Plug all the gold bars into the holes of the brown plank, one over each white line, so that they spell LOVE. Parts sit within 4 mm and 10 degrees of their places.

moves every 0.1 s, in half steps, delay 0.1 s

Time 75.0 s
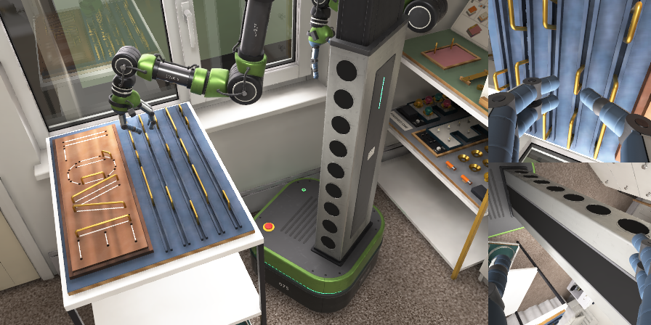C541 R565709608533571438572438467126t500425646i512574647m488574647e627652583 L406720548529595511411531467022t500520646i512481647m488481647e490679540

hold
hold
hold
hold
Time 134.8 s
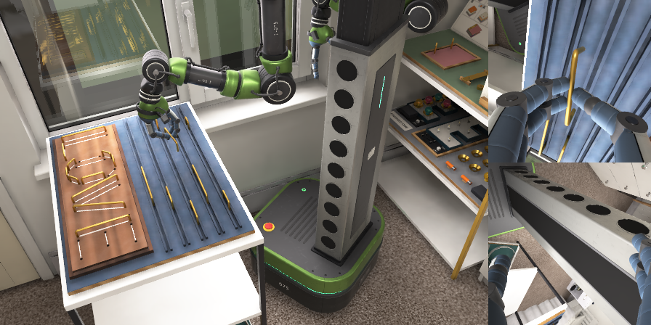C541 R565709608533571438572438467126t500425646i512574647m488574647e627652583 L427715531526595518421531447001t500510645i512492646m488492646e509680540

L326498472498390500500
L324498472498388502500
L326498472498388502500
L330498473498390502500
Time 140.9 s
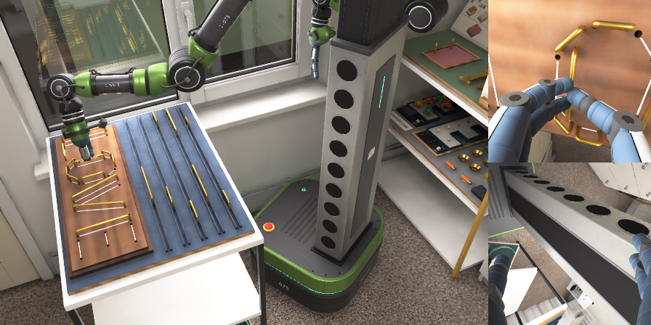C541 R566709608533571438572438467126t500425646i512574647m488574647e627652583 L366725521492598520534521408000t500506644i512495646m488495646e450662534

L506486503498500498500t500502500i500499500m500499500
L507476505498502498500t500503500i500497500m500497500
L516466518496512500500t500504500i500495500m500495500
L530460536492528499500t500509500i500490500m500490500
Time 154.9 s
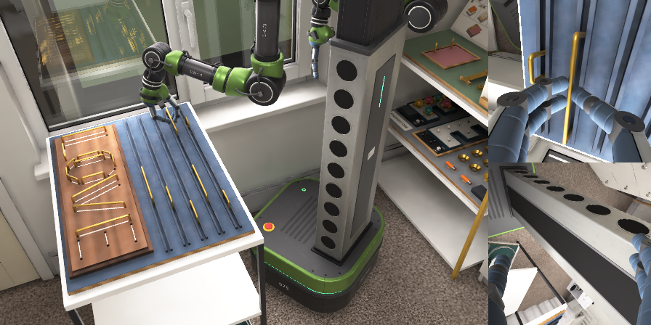C541 R565709608533571438572438467126t500425646i512574647m488574647e627652583 L424727568529595511411531467003t500510646i512491648m488491648e504680539

L500472500t500489494i500508496m500508496
L500452500t500489495i500509497m500509497
L496438498500498500500m500509496
L481438494500488500500
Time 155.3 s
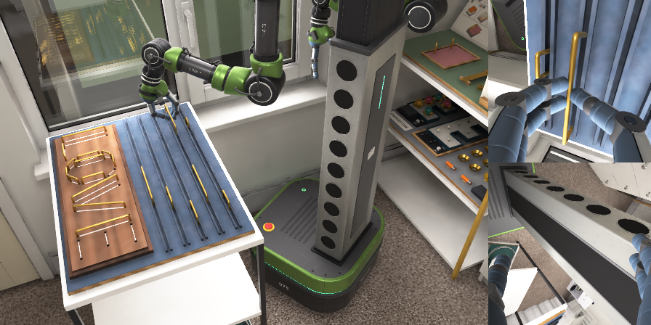C541 R565709608533571438572438467126t500425646i512574647m488574647e627652583 L424724568529595511411531467001t500509645i512491647m488491647e504680539

L459446489500472500500i500509496
L424464480500448500500
L391482472498424500500
L362494463498406500500
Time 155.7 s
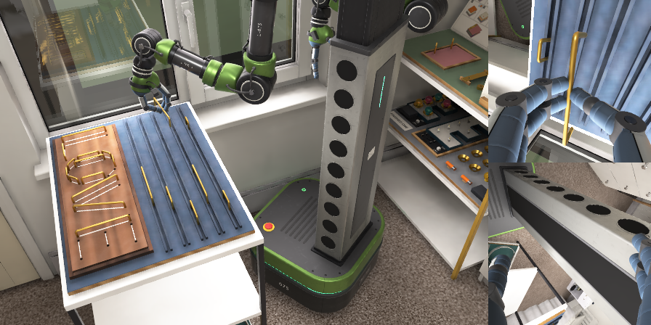C541 R565709608533571438572438467126t500425646i512574647m488574647e627652583 L417715566526595517418531451001t500509645i512491647m488491647e498680541

L346498459498396500500
L340498456500390500500
L338498456500388500500
L340498458498388502500
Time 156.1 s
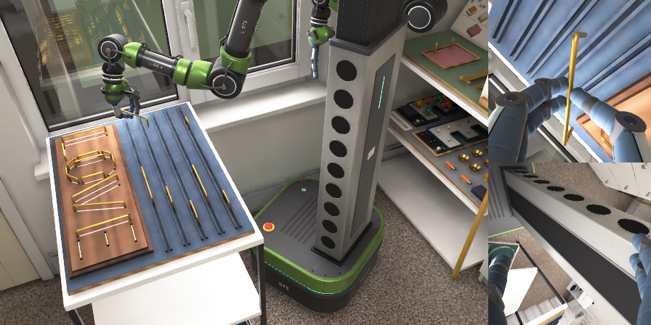C541 R565709608533571438572438467126t500425646i512574647m488574647e627652583 L392715560514595528459532415001t500509645i512491647m488491647e477676544

L344498460498392502500
L360496462498402502500
L381496467498416502500
L418496478498440500500
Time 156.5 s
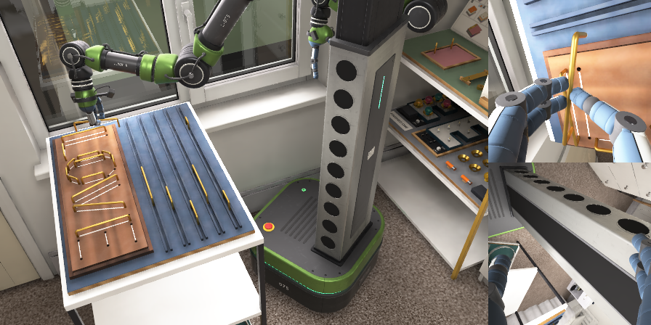C541 R565709608533571438572438467126t500425646i512574647m488574647e627652583 L366715554496595531513531406001t500509645i512491647m488491647e454665545

L451496486500462502500
L479496493
L494496497500492502500
L500498500
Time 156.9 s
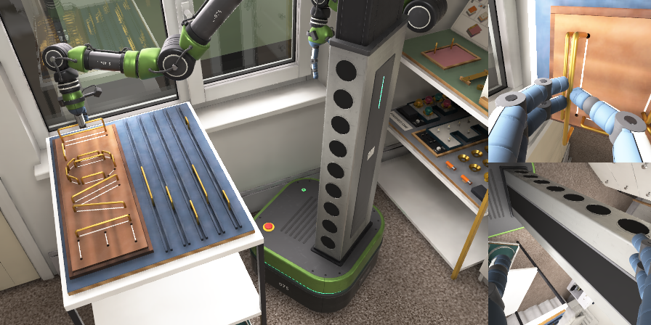C541 R565709608533571438572438467126t500425646i512574647m488574647e627652583 L358715551489595529533531411001t500509645i512491647m488491647e444657544

hold
hold
hold
hold
hold
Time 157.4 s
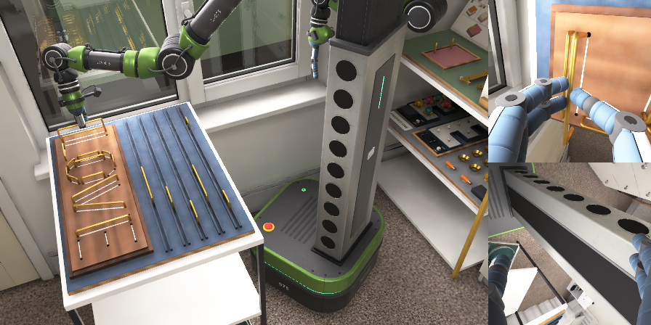C541 R565709608533571438572438467126t500425646i512574647m488574647e627652583 L357715551489595529534531411001t500509645i512491647m488491647e443657544

L504496500
hold
L504496500
L504496500
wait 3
L502510500504500502500
L502524498507500505500
L502536498509500505500
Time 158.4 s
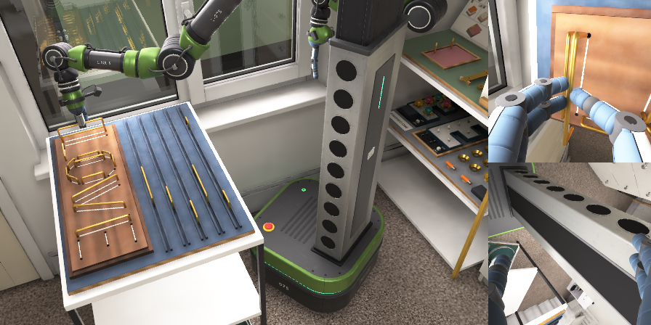C541 R565709608533571438572438467126t500425646i512574647m488574647e627652583 L357715551489595529534531411001t500509645i512491647m488491647e444657544

L504538499
L504532499506500503500
L502526500
L502520500
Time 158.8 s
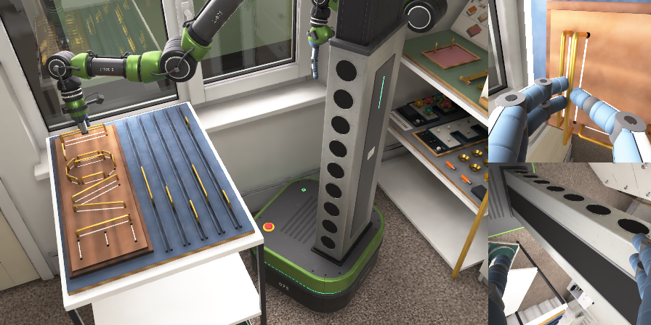C541 R565709608533571438572438467126t500425646i512574647m488574647e627652583 L358721551487593533533536413001t500509645i512491647m488491647e445659543

L502516500
hold
L502504500
hold
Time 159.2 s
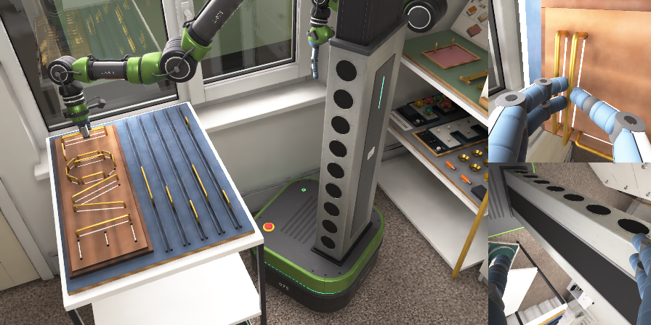C541 R565709608533571438572438467126t500425646i512574647m488574647e627652583 L357724551487593534533537413001t500509645i512491647m488491647e445658543

hold
hold
Lt500495498i500505498m500505498
L502498500t500501500i500501500m500501500
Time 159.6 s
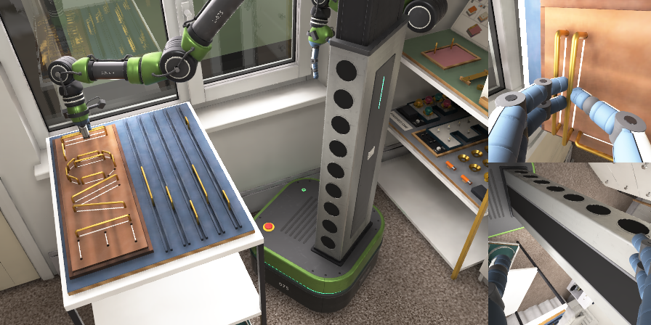C541 R565709608533571438572438467126t500425646i512574647m488574647e627652583 L357724551487593534533537413001t500509645i512491647m488491647e445658543

Lt500502500i500499500m500499500
L504496499t500503500i500497500m500497500
L504488497t500503500i500496500m500496500
L505480493
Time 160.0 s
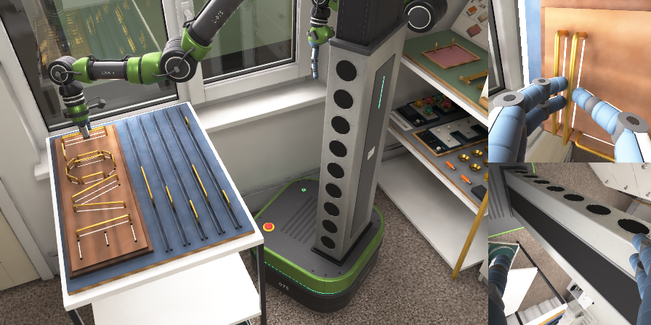C541 R565709608533571438572438467126t500425646i512574647m488574647e627652583 L358724551487593534533537413006t500512645i512489647m488489647e445659543

L505478495t500502500i500497500
hold
Lt500501500
hold
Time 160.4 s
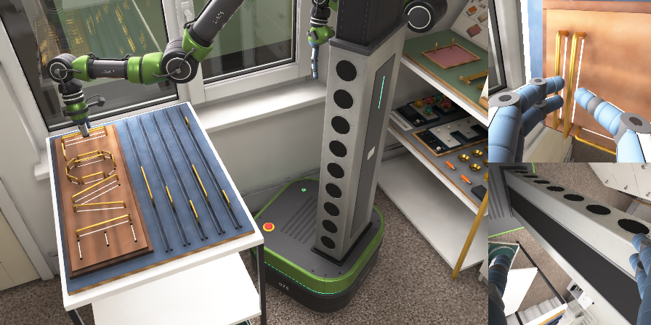C541 R565709608533571438572438467126t500425646i512574647m488574647e627652583 L358721550487593534533537413011t500514645i512486647m488486647e446659542

hold
L500496504483500494500t500496501i500506500m500506500
L499494508469500488500
L499494510469500488500t500495500
L501500506t500494499i500506499m500506499
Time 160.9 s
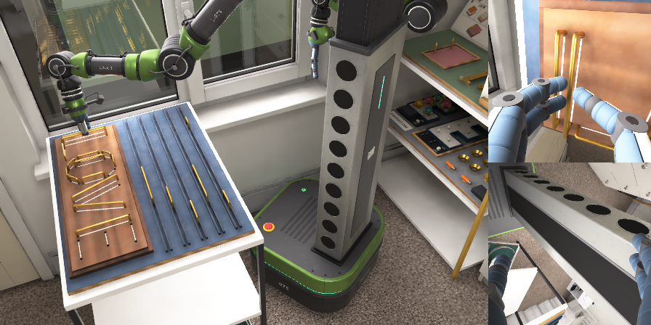C541 R565709608533571438572438467126t500425646i512574647m488574647e627652583 L358721551489595528534530411005t500512646i512489647m488490647e444657544

L502508502i500503499m500503499
L504516500t500489495i500509496m500509496
L504526499t500484491i500513494m500513494
L506536499t500489494i500509496m500509496
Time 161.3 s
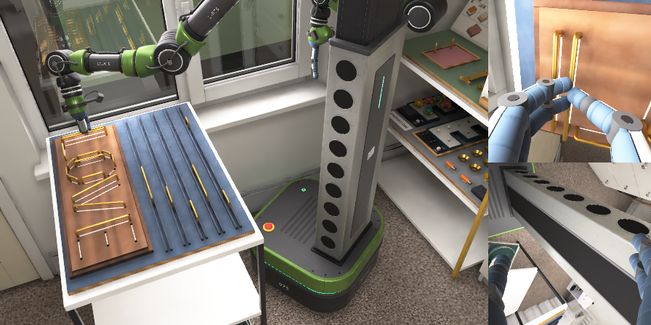C541 R565709608533571438572438467126t500425646i512574647m488574647e627652583 L358723551492598520534521409000t500505644i512495645m488495645e441655547

L506534501t500492496
Lt500491496
Li500509496m500509496
Lt500490495m500510496
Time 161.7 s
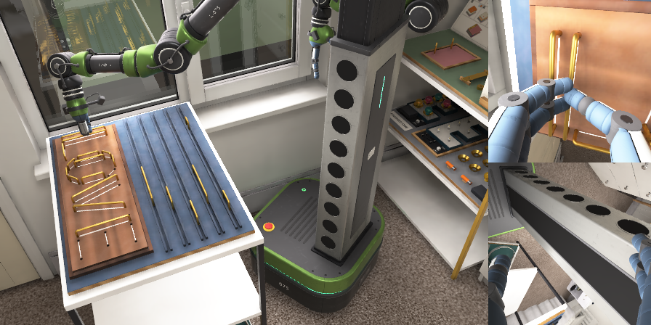C541 R566709608533571438572438467126t500425646i512574647m488574647e627652583 L358724551491598520534522409000t500503643i512495645m488495645e441654547

Lt500489495i500510496m500511496
hold
L504518499t500491495i500509496m500509496
L504504499t500501499i500500499m500500499
L506492501t500513502i500490501m500490501
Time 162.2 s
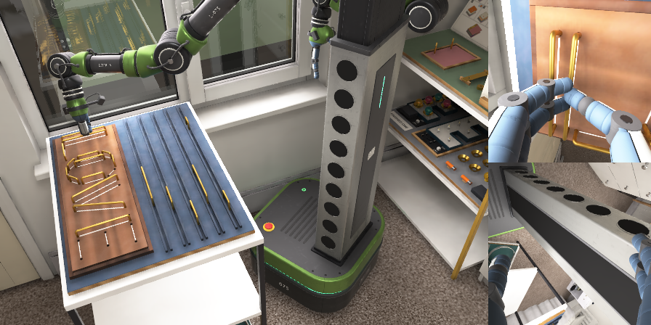C541 R566709608533571438572438467126t500425646i512574647m488574647e627652583 L358724551491598520534522409000t500503643i512495645m488495645e441654547

L506480501500502498500t500517503i500486502m500486502
L518468504500508498500i500485502m500484502
L537458507500520500500i500492501m500491501
L575466513502540500500m500497500
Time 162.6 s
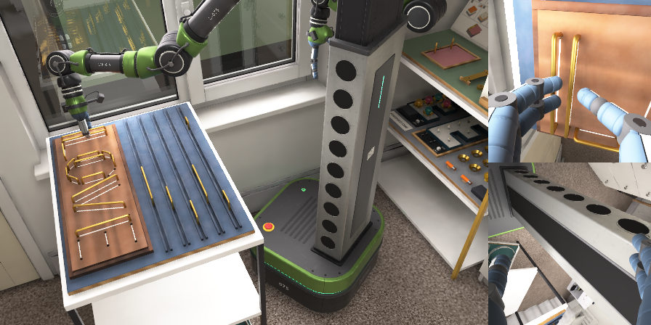C541 R565709608533571438571438467126t500425646i512574647m488574647e627652583 L358723551493598520533521408016t500517645i512484646m488484647e442656546

L616478523504564500500
L651490531506586501500
L677496538508600499500
L692498540508608499500
